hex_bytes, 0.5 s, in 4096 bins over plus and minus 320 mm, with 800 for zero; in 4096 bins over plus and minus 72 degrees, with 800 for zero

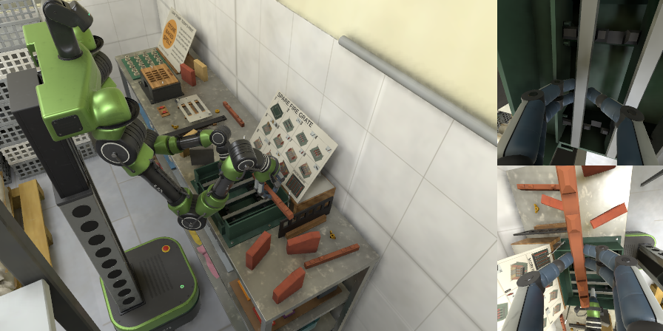R 83 940 802, 15 99 2, -86 14 -48, 12, tips 0 -17 145, 12 12 146, -12 12 146. L -92 1193 1107, -8 98 20, 47 21 -86, 13, tips 0 17 144, 12 -13 146, -12 -13 146. Base. Camera 1247, 1 71 70, 100 -1 0

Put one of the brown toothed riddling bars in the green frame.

800800800800800800FFF8008008008008008008008008007FE805804800800800DB280082E8078007D68088007D6807800800800
